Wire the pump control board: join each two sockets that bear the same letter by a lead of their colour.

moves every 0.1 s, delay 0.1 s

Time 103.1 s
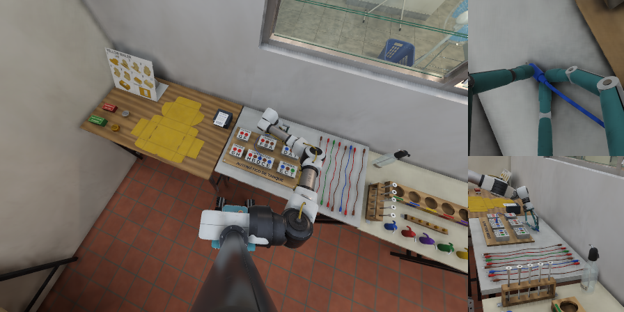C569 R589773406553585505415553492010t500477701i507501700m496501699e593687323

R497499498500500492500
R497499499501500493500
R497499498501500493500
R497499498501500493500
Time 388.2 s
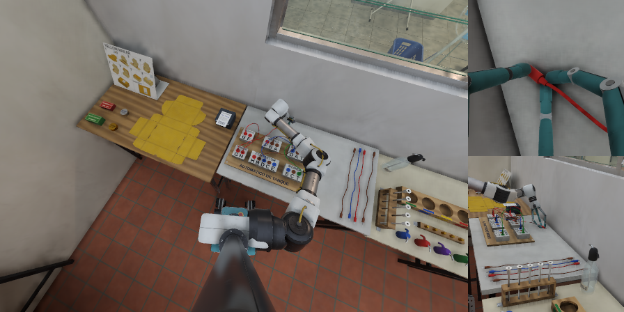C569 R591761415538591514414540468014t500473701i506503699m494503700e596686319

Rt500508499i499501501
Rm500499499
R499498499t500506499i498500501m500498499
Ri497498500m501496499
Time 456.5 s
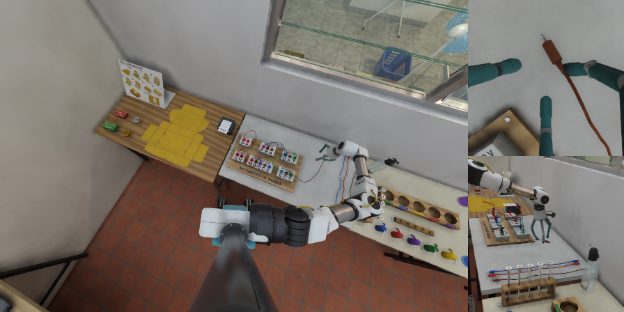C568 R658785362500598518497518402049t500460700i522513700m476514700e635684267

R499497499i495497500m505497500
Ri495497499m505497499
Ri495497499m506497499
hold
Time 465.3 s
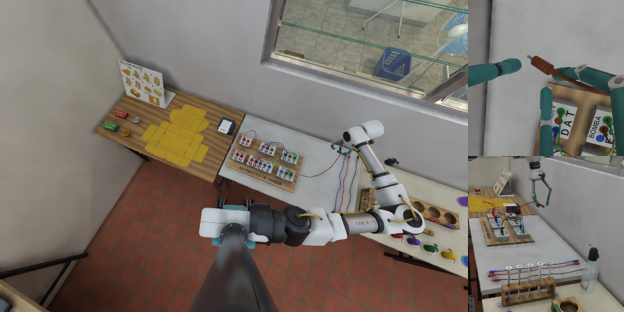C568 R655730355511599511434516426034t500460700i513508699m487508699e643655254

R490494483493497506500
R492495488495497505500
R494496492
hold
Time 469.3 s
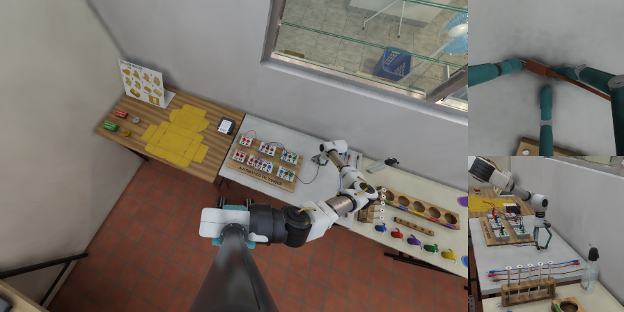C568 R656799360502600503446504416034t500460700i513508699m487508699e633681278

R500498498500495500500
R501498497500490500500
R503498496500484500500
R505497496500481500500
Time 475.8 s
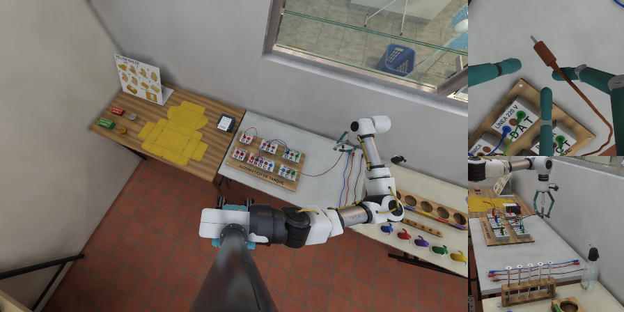C568 R660735358500600504480504402034t500460700i513508699m487508699e640666264

R504551498500511499500
R505556498500513499500
R505560497500514499500
R505560497501515499500
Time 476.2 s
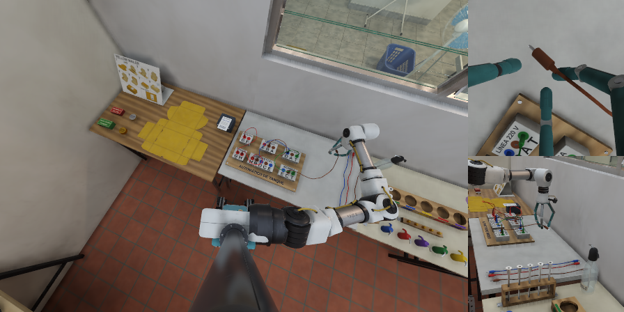C568 R661752358501600503468503405034t500460700i513508699m487508699e639671265

R504557497501514499500
R504553497501512499500
R503546497
R503536498
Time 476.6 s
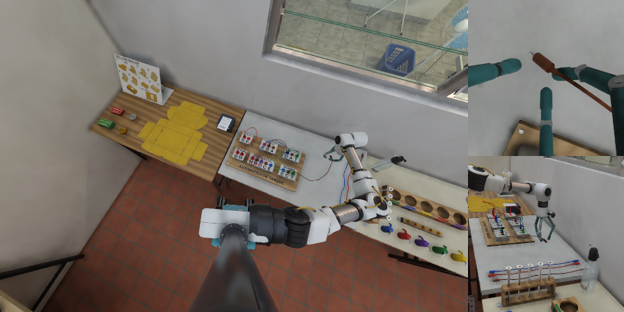C568 R663772357502600503454504411034t500460700i513508699m487508699e637678267

R501522498
hold
R499502499
R499498499500500500500
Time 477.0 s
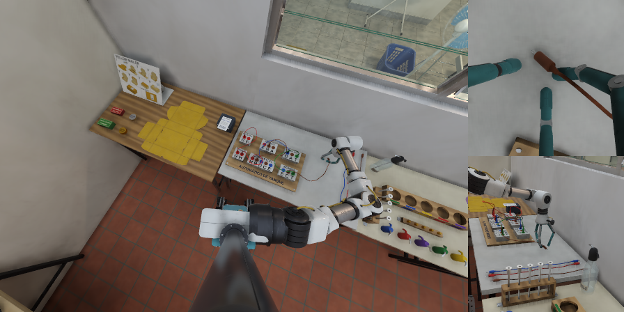C568 R664780357502600504452504412034t500460700i513508699m487508699e636682268

R499498499
hold
hold
hold
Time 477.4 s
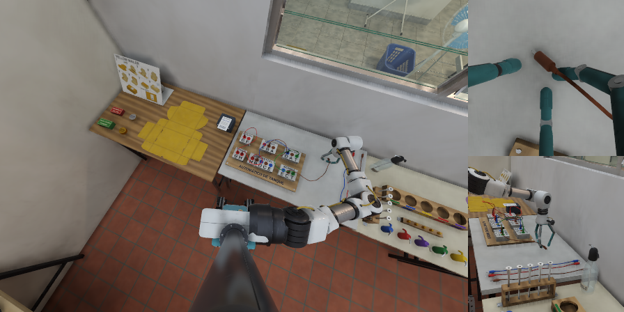C568 R664780357502600503452504412034t500460700i513508699m487508699e636682268

R501502497500506500500
R503507494500512500500
R504512493500514500500
R503514493500513500500
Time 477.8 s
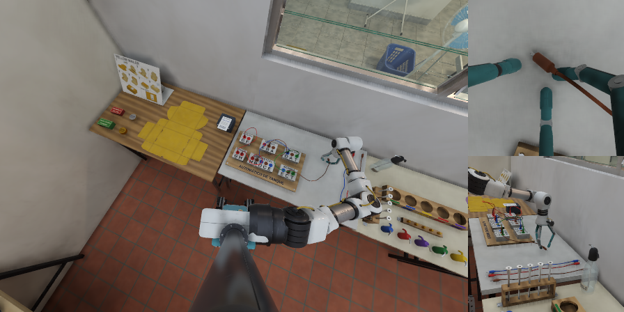C568 R665782356502600503446504416034t500460700i513508699m487508699e635683268

R502513495
R500510497
hold
R499501499
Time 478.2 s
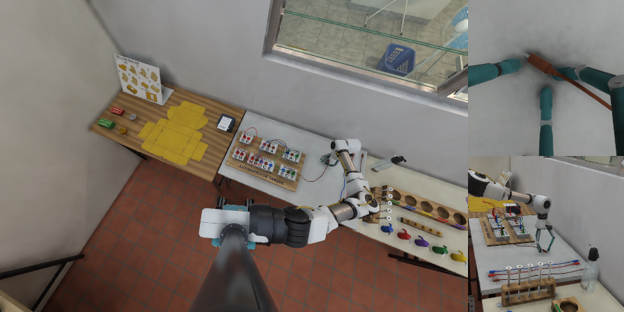C568 R666786355502600503438503421034t500460700i513508699m487508699e635685269

R499499499
hold
hold
hold
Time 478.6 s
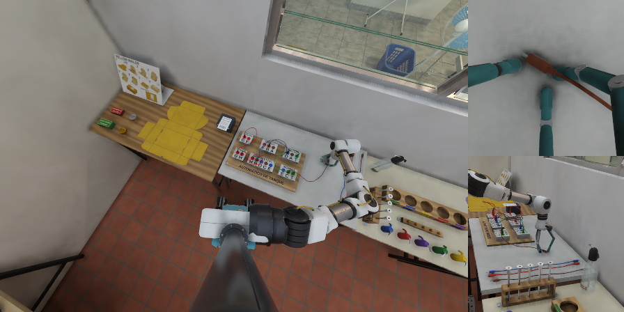C568 R666787355502600503438504421034t500460700i513508699m487508699e634686269

hold
hold
R498496498
R498495498
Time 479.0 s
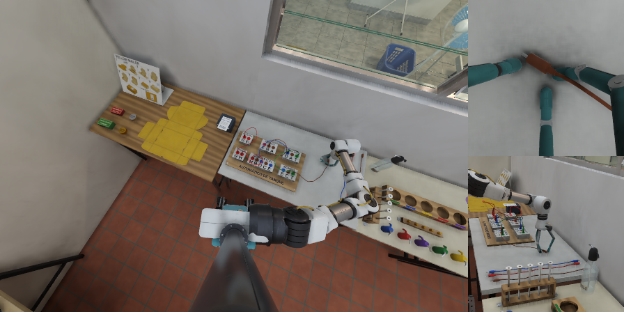C568 R666787355502600503438504421034t500460700i513508699m487508699e634686269

R498492498
R499491498
hold
R499495499
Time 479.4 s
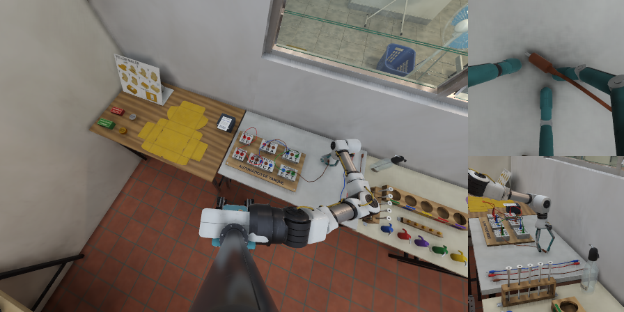C568 R666785354502600503438504421034t500460700i513508699m487508699e635685268

hold
hold
hold
hold
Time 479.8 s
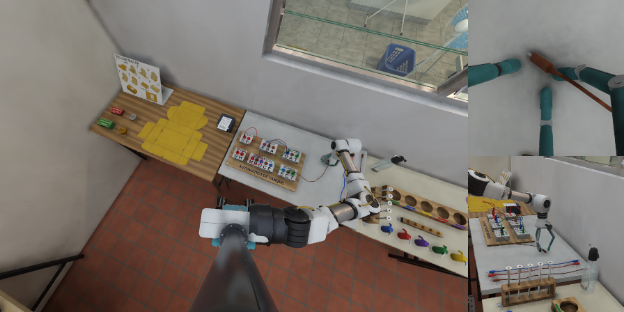C568 R666785354502600503438504421034t500460700i513508699m487508699e635684268

hold
R502499496501504499500
R506500493501508499500
R507502492501508500500
R505504494
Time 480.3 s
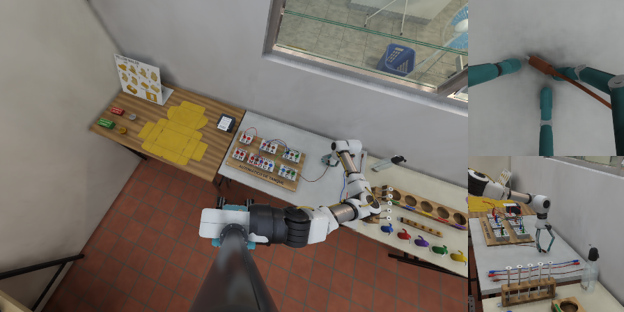C568 R667785353503600503435504424034t500460700i513508699m487508699e635684267

R502503496500503500500
hold
hold
hold
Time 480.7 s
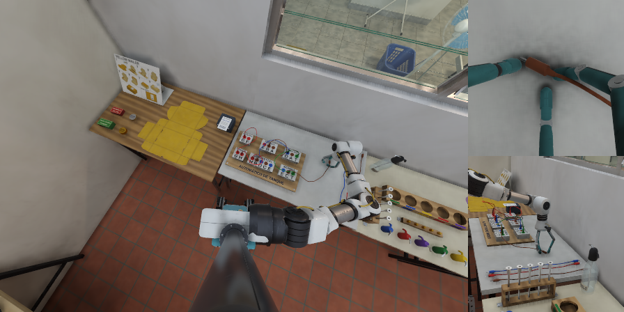C568 R668787353503600503432504427034t500460700i513508699m487508699e635685267

hold
hold
hold
R499496498500498500500
R499495498500496500500
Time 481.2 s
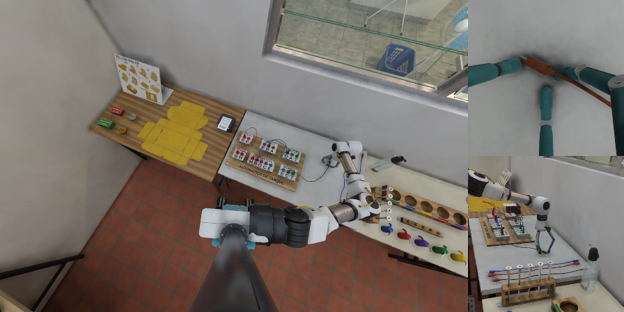C568 R668787352503600503432504427034t500460700i513508699m487508699e635685267

R499493498
R499492498
hold
hold
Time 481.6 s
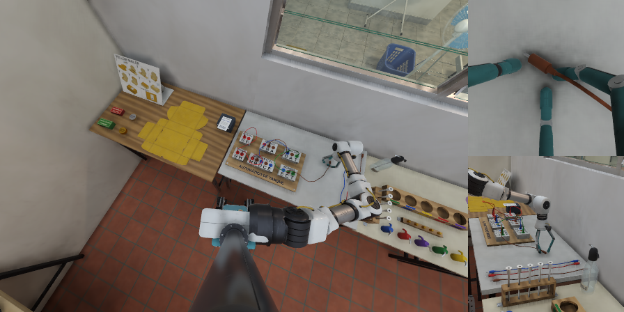C568 R668786352503600503434504425034t500460700i513508699m487508699e635684267

R498496499
hold
hold
hold
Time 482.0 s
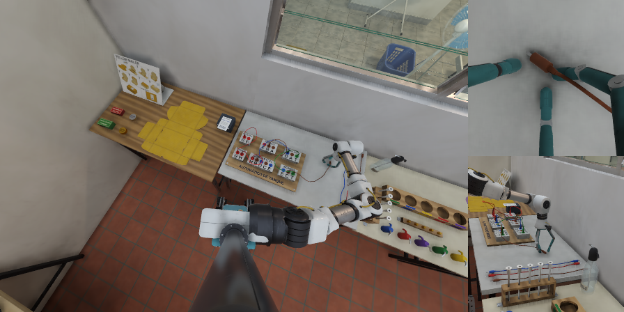C568 R668785352503600503434504425034t500460700i513508699m487508699e636683266

Ri504502500
Ri507504502
Ri507504502
Ri507504502
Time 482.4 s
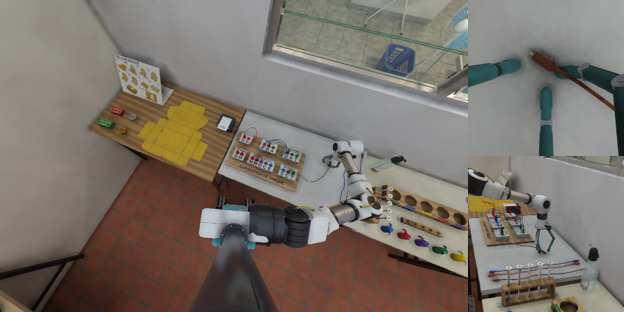C568 R668785352503600503434504425038t500460700i518510701m487508699e636683266

Ri507504501
Ri507504501
Ri506504501
Ri506504500
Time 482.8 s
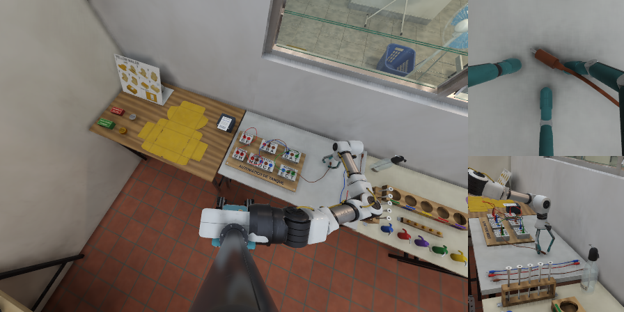C568 R668785352503600503434504425044t500460700i527515702m487508699e636683266

Ri505503500
Ri505503500
Ri506503500
Ri505503500
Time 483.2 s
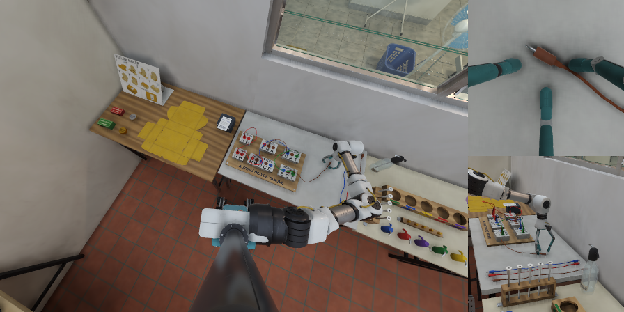C568 R668785352503600503434504425049t500460700i533519702m487508699e636683266

Ri505503499
Ri505503499
Ri505503499
R500494498i506503500
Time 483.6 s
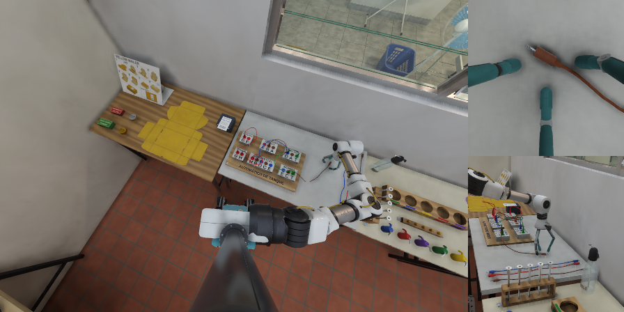C568 R668785352503600503434504425055t500460700i540523702m487508699e636683266

R502486496i506503499
R506481492i506503499
R510482487500499500500i505503499
R511487487i506503499
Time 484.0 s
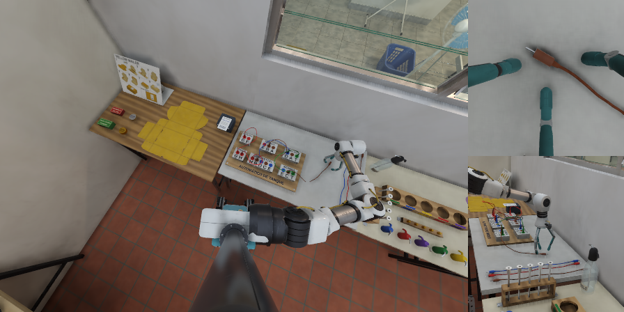C568 R670782351503600503434504425060t500460700i547527701m487508699e637682265

Ri506503499
R502495496i505503499
hold
R499497498
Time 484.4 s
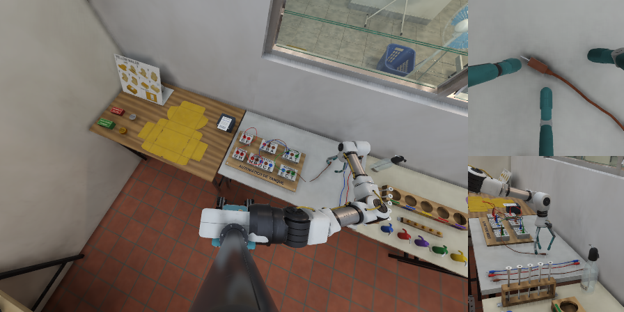C568 R672780349502600503435504424065t500460700i554531699m487508699e638679263

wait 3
Ri492496500
hold
Ri492496500
Ri494496500
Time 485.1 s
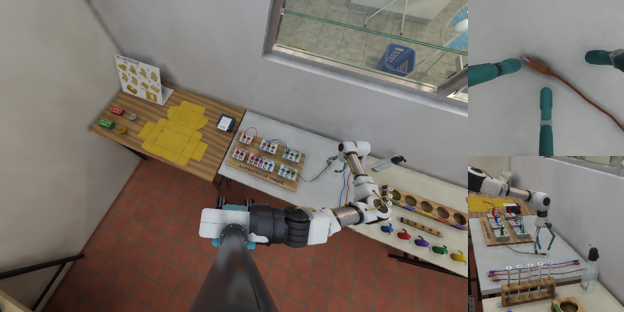C568 R672780348503600503435504424061t500460700i548528699m487508699e638679263

Ri494496500
Ri495497501
Ri495497501
Ri495497501
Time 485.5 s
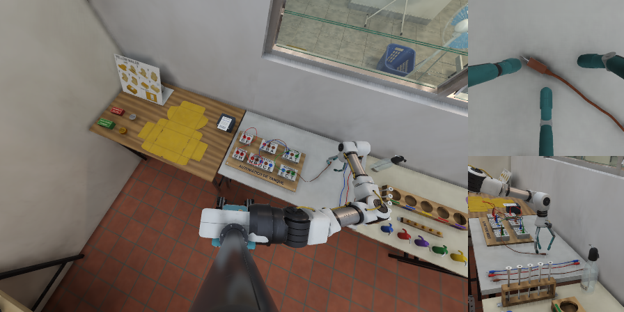C568 R672780348503600503435504424055t500460700i541524700m487508699e638679263

Ri494497500
Ri494497500
Ri495497500
Ri495497500
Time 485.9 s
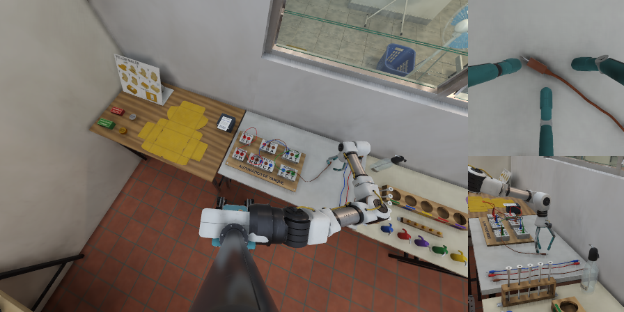C568 R672780348503600503435504424050t500460700i534520700m487508699e638679263

Ri495497500
Ri495497500
Ri495497500
Ri495497500
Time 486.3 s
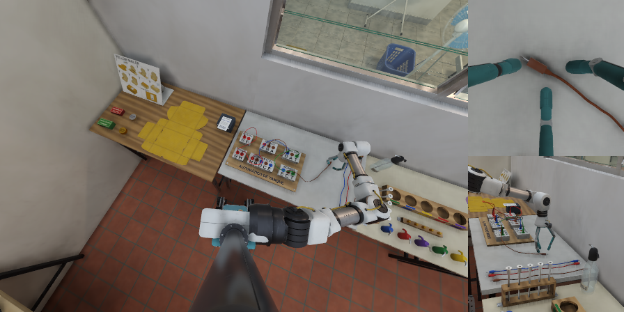C568 R672780348503600503435504424045t500460700i528516700m487508699e638679263

Ri495497500
Ri495497500
Ri495497500
Ri495497500
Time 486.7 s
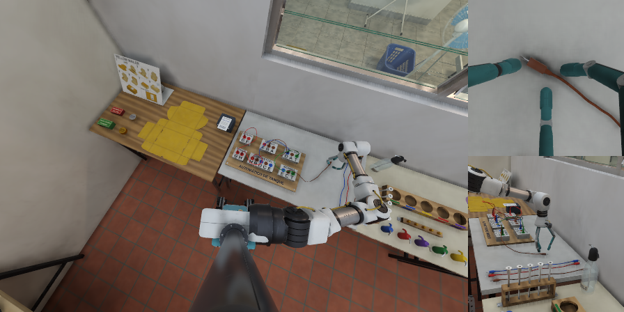C568 R672780348503600503435504424040t500460700i522513700m487508699e638679263

Ri495497499
Ri495497499
hold
hold
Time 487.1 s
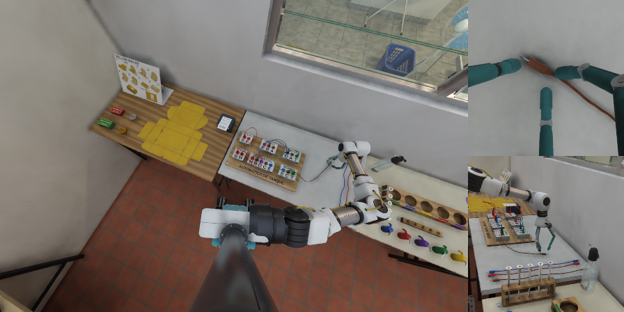C568 R672780348503600503435504424036t500460700i515509700m487508699e638679263

R499503499
R500509499500501500500
R500514499
R500515499500502499500
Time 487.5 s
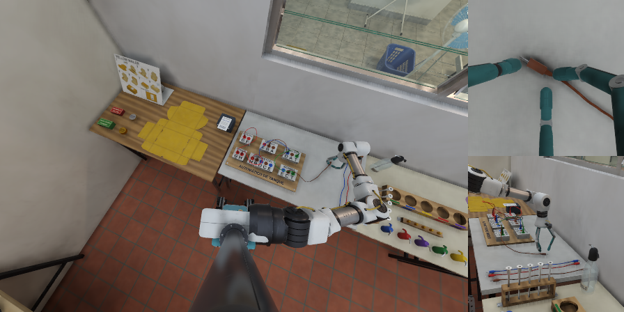C568 R672781349502600503435504424034t500460700i514508699m487508699e637680263

R499513500
R499510499
R499505499
hold
